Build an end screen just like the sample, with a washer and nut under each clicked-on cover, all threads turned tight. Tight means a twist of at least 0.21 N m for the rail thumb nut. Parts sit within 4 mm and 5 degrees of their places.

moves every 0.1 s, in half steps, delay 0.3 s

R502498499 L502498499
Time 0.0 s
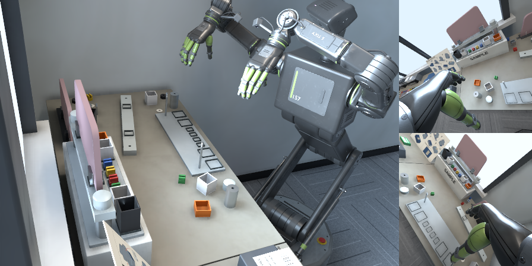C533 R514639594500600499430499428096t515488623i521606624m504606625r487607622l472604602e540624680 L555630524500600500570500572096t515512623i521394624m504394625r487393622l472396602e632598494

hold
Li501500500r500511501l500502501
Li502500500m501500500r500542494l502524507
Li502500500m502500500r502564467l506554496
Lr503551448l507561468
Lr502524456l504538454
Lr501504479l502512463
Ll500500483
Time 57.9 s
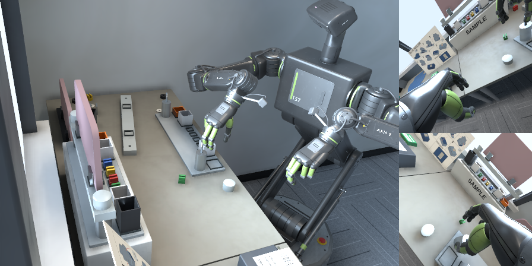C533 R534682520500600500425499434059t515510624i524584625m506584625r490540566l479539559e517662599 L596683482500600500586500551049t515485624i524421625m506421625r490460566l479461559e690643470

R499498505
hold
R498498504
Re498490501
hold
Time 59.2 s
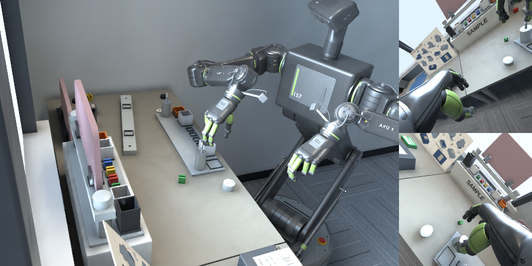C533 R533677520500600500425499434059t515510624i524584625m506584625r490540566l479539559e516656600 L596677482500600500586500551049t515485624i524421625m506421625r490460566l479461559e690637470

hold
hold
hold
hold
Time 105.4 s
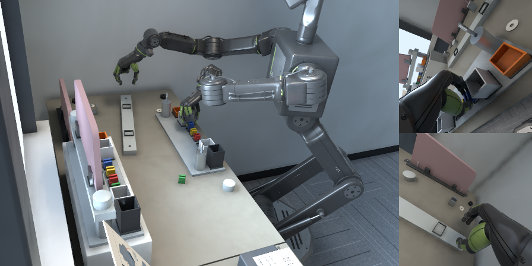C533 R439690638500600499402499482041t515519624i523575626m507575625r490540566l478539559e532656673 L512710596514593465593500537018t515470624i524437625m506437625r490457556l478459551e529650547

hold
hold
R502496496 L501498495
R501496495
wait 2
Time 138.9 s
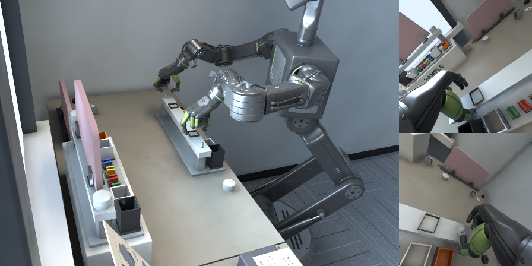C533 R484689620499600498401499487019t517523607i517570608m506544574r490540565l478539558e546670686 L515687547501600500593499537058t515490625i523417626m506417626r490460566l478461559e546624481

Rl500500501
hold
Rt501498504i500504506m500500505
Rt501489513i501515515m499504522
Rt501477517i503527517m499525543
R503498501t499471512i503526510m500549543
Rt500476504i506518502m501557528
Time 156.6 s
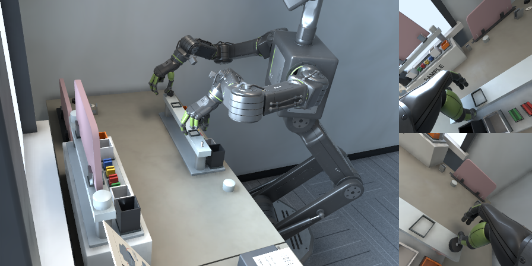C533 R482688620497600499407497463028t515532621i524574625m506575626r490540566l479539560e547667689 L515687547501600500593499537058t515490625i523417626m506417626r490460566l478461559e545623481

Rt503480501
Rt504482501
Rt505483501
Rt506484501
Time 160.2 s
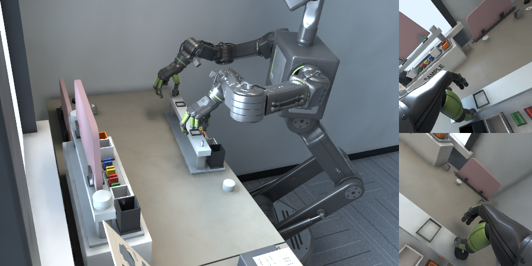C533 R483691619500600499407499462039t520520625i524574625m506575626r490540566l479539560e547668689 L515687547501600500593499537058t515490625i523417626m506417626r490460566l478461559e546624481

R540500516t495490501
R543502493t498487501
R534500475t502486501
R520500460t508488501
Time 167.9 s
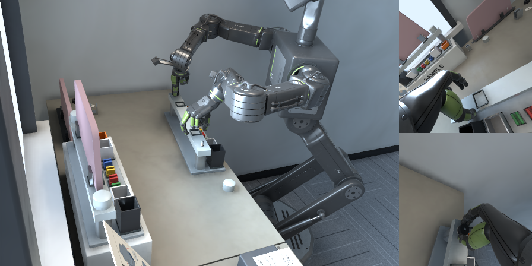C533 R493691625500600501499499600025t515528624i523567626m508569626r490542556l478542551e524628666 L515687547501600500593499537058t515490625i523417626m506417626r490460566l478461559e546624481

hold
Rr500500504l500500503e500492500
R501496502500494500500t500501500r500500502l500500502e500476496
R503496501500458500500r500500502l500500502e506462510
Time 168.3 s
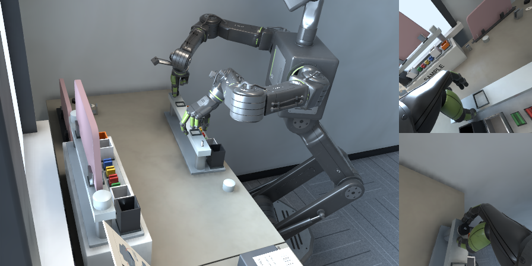C533 R492690625500600500498500600037t515521624i523573625m507574625r490540562l478540556e524628666 L515687547501600500593499537058t515490625i523417626m506417626r490460566l478461559e546624481

R505498501500418500500
R504496502500398500500
R504498502500396500500e531480568
R504498502500396500500
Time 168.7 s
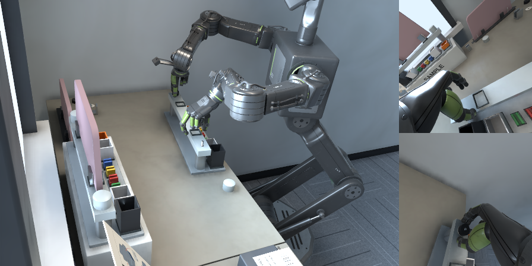C533 R492690625500600501477499597035t515522624i523572626m507573625r490540565l478539559e526622669 L515687547501600500593499537058t515490625i523417626m506417626r490460566l478461559e546623481

R504498502500396500500e548486581
R504498502499396498500
R504498502499396498500e561496580
R504498502498398501500
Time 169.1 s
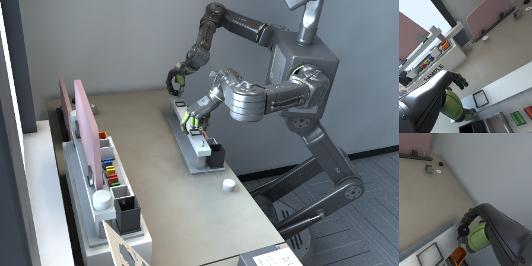C533 R493690625499600501415499553035t515522624i523572626m507573625r490540566l478539559e534618685 L515687547501600500593499537058t515490625i523417626m506417626r490460566l478461559e546623481

R504498502498404501500t500504500i500495499m499496500
R501498502498438501500i500494499
Ri500495500m500495500
Rt499503500i500497500m500496500
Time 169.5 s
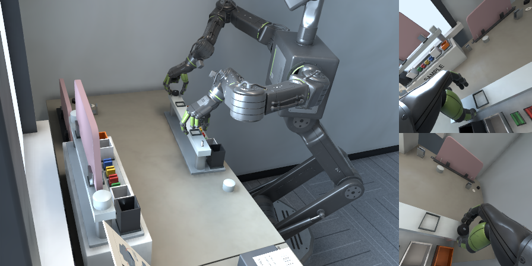C533 R493690626500600501401500488035t515522624i523572626m507573625r490540566l478539559e544618697 L515687547501600500593499537058t515490625i523417626m506417626r490460566l478461559e546623481

Rt499503500i500496500m500496500
R501498502500500500500t499500500i500495500m500495500
Rt500505499i500498499m500498499
Rt502521494i499491497m500491496r500500498l501500498
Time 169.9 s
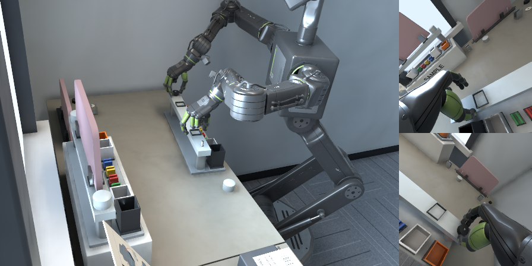C533 R493690626499600500408499462025t515526624i523566625m506567625r490540566l478539559e548619702 L515687547501600500593499537058t515490625i523417626m506417626r490460566l478461559e546623481

Rt504535486i498484494m499485493r500500497
R502498499t505539482i497481493m499482491l501500497
Rt504538482i497480492m499481491r500500497
Ri496479492m499480491r500500497l500500498
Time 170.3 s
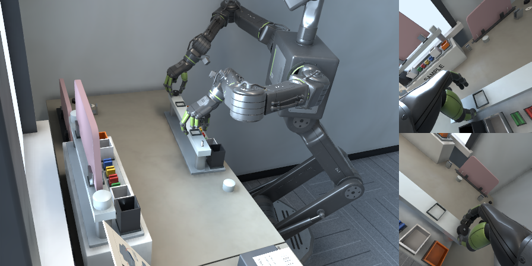C533 R493690626499600500408499462022t515528624i524565625m506565625r490540565l479539558e548619702 L515687547501600500593499537058t515490625i523417626m506417626r490460566l478461559e546623481

R500498500t502532486i497483494m499483493l500500498
Rt502529489i497485495m500485494r500500497l500500498
R501500502500504500500t503533486i498483494m500484493l500501498
R501500502500534500500t504536483i497481493m500482492r500501497l500501498e484498484
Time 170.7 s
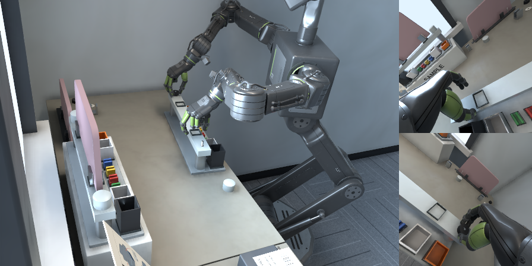C533 R493690626499600500408499462020t516530624i524564625m506565625r490540562l479539556e548619702 L515687547501600500593499537058t515490625i523417626m506417626r490460566l478461559e546623481

R502500499500566500500t504538482i497480493m499481491l500501498
R499500498500584500500l500501498
R500500500500584500500t503534484i498482493m500482492r499501498e449498442
R500500500503556501500t505538482i497481492m500481491l500501499
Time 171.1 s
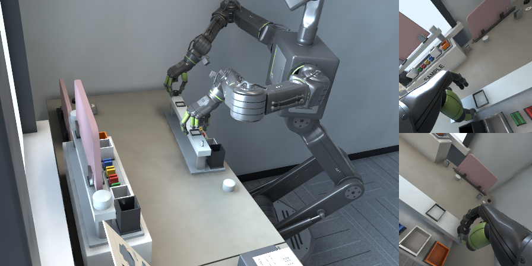C533 R493690626499600500403499478020t516529624i523564625m506565625r490541558l479540553e545619698 L515687547501600500593499537058t515490625i523417626m506417626r490460566l478461559e546623481

Rr499501499
R503498501500504500500i497482493r500502499
hold
hold
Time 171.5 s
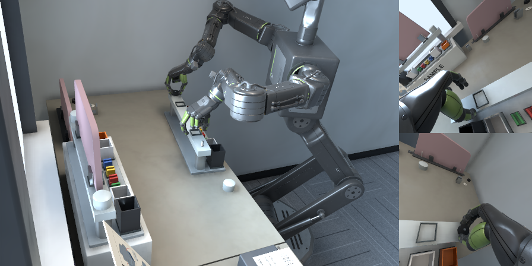C533 R493690625499600500403499525020t514529624i523563625m505565625r490542556l478542551e537618690 L515687547501600500593499537058t515490625i523417626m506417626r490460566l478461559e546623481

R501500502500534500500
R500500500500572500500e460506440
R500500500502586499500
R502498499502580499500e464508435
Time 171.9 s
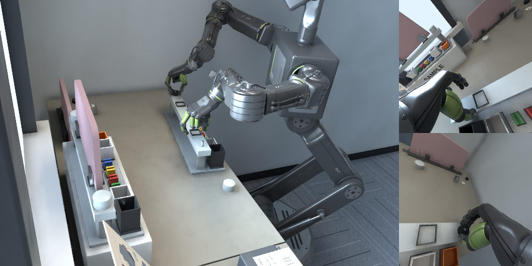C533 R493690625499600500404499529020t514529624i524563625m505565625r490543556l478542551e536619688 L515687547501600500593499537058t515490625i523417626m506417626r490460566l478461559e546623481

R502498499500552500500
Rt506535484i497483493m501482492
Rt505529488i498486495m501485494
Rt505527490i498487496m500486495
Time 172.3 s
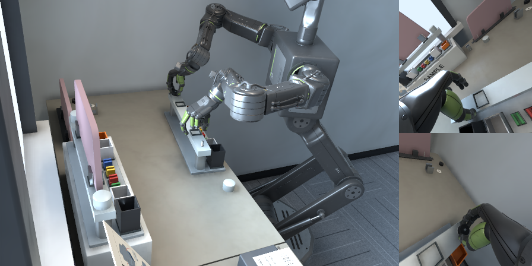C533 R493690625500600501436499577019t514529624i524563625m505565625r490543556l478542551e529620675 L515687547501600500593499537058t515490625i523417626m506417626r490460566l478461559e546623481

R502498499500504500500m499486494
R502500499500536500500
R500500500500568500500e481492448
R500500500500584500500t505531487i497484494m499484493e481472432
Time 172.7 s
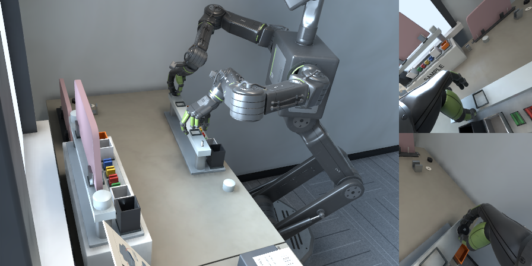C533 R493690625499600500439499579020t514529624i524563625m506565625r490543556l478542551e528620675 L515687547501600500593499537058t515490625i523417626m506417626r490460566l478461559e546623481

R500500500500582500500t506535485i497482493m499482492e487468438
R502498499500552500500t507538482i497480492m499480490
hold
hold
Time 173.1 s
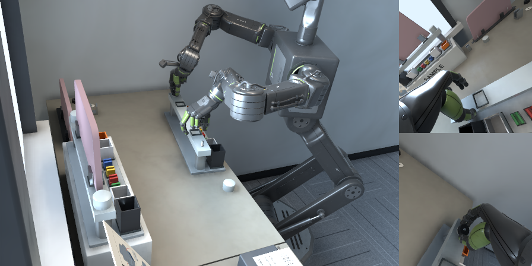C533 R493690625500600500476499597020t514529624i524563625m506565625r490543556l478542551e526618667 L515687547501600500593499537058t515490625i523417626m506417626r490460566l478461559e546623481

hold
Rt506529488i497485494m500484493
R502498499t502510497i499495498m500494498
Rt500499500i500501500m500501500
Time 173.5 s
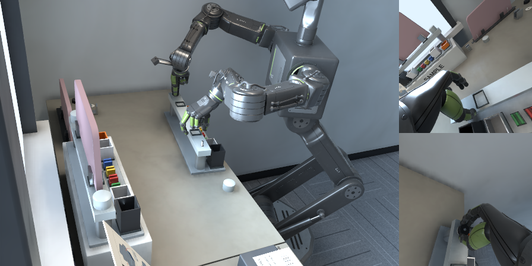C533 R492690625500600501499499600019t514530624i524563625m505565625r490543556l478542551e525616662 L515687547501600500593499537058t515490625i523417626m506417626r490460566l478461559e546623481

Rt500497500i500503500m500503500
Rt500495500i500504500m500504500
Rt501493500i500507500m501507500r500498504l501498502
Ri500506500l501497503
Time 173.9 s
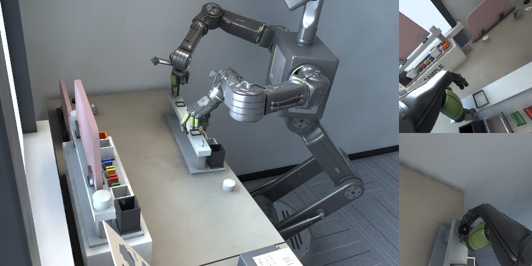C533 R493690625500600501498499600024t513528624i524566625m505568625r490543556l478542551e525616662 L515687547501600500593499537058t515490625i523417626m506417626r490460566l478461559e546623481

Rt501497501i500503500m501501500r500498507l500499504
Rr500500504l500499503
Rr500500502
R501496502500494500500r500500502l500500502
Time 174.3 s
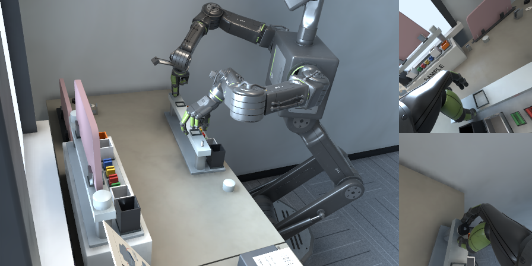C533 R493690625500600501498499600037t514521624i524572625m506574625r490541560l479539554e525616662 L515687547501600500593499537058t515490625i523417626m506417626r490460566l478461559e546623481

R503496501500458500500l500500502e507484516
R503496501500418500500r500500502
R504496500498400501500r500500502l501500502e523470551
R505498501498396501500
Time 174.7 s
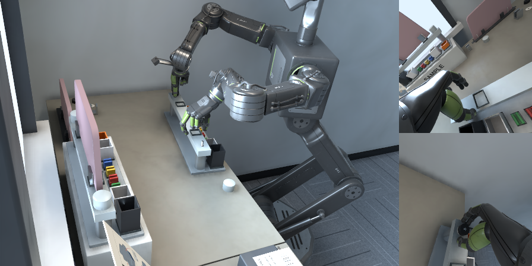C533 R492690625500600501486499599036t514521625i524572625m506572625r490541564l478539557e525615663 L515687547501600500593499537058t515490625i523417626m506417626r490460566l478461559e546623481

R505498501500396500500l501500502
R504500502500396500500r500499501l500500501e543490577
R504498502500396500500
R504498502500396500500e559522595
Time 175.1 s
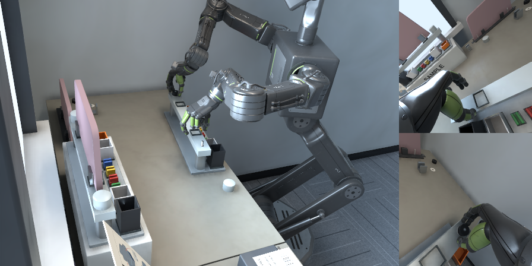C533 R493690625499600500427499569036t514521625i524572625m506572625r490541565l479539559e530611673 L515687547501600500593499537058t515490625i523417626m506417626r490460566l478461559e546623481

R502498503498398501500
R500498504498404501500t501506500i500496500m500495500
R499496503498438501500
Rt500506500i500496500m500495500
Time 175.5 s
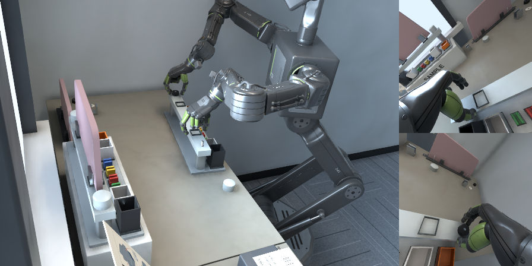C533 R493690625500600500401500488036t514521625i524572625m506572625r490540566l479539559e543613695 L515687547501600500593499537058t515490625i523417626m506417626r490460566l478461559e546623481

Rt500505500i500496500m500495500
R502500499t500505500i500496500m500498500
R503500501500500500500t500500499i500496500m500500499
Rt501507498i499498499m500496498
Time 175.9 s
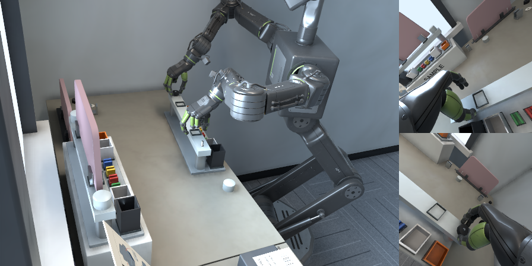C533 R493690626499600500408499462025t515527625i524567625m506567626r490540566l479539559e548613700 L515687547501600500593499537058t515490625i523417626m506417626r490460566l478461559e546623481

Rt502523493i498490497m500488496r500500498l500500498
R502498499t503531488i497486495m500484494r500500497l501500497
Rr500500497
Ri498486496r500500497l501501497e499510503
R502498499r500500497
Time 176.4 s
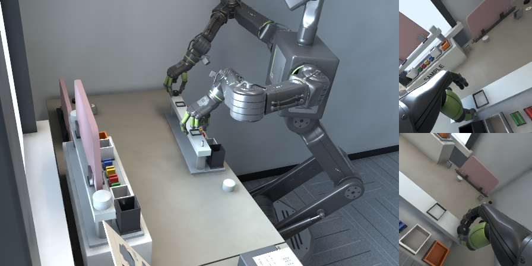C533 R493690626499600500408499462021t515529624i524566625m506565625r490540565l478539558e548613700 L515687547501600500593499537058t515490625i523417626m506417626r490460566l478461559e546623481

Rt503528489r500500497l500500498
Rr500500497l500500498e500506500
R502500499500504500500
R502500499500532500500t504531488i497485495m499484494r500501497l500501498
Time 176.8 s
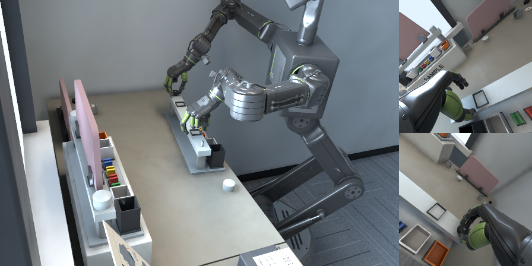C533 R493690626499600500408499462020t515530624i524565625m506565625r490540561l479540555e548615700 L515687547501600500593499537058t515490625i523417626m506417626r490460566l478461559e546623481

R501500497502566499500t505534485i497483494m499482492l500501498
R501500497502584499500t506537482i497481493m499480491
R499500498500584500500t508539481i497480492m499479490r499501499l500501499e449498442
R499500498500556500500i497481493l500501499
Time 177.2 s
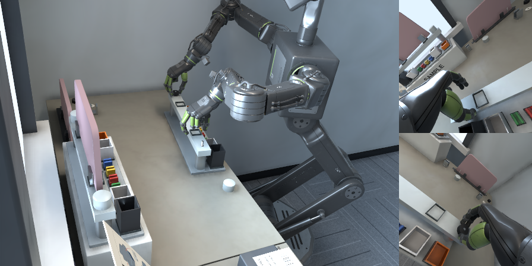C533 R493690626499600500403499477020t513530624i524565625m506566625r490540558l479540553e544616697 L515687547501600500593499537058t515490625i523417626m506417626r490460566l478461559e546624481

hold
R501498502500506500500t513539480i496483493r500501499
hold
hold
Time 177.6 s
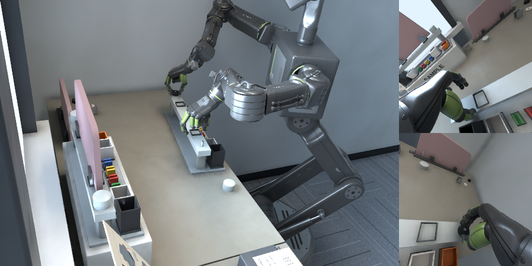C533 R493690625499600500403499524019t509530624i525563625m506565625r490541557l478542551e537616689 L515687547501600500593499537058t515490625i523417626m506417626r490460566l478461559e546623481

R500498500502536499500t514539481r500501499
R500498500500572500500e461502437
R499500498500586500500
R499498498500582500500
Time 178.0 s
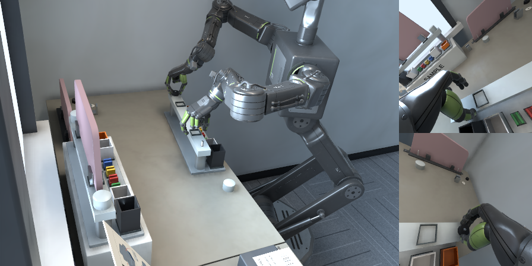C533 R493690625499600500404499528019t510530624i524564625m506565625r490542556l478542551e536616687 L515687547501600500593499537058t515490625i523417626m506417626r490460566l478461559e546623481

R502498499502554499500t516540480i497482493
hold
hold
Rt520539480m499478489
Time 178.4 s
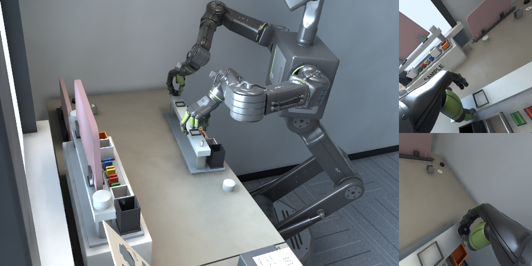C533 R493691625499600500435499576019t507531623i524563624m506566625r490543556l478542551e529618675 L515687547501600500593499537058t515490625i523417626m506417626r490460566l478461559e546623481

hold
R503498501500518500500e495498487
R500498500498548501500t520540480m500478490
R500498500500552500500
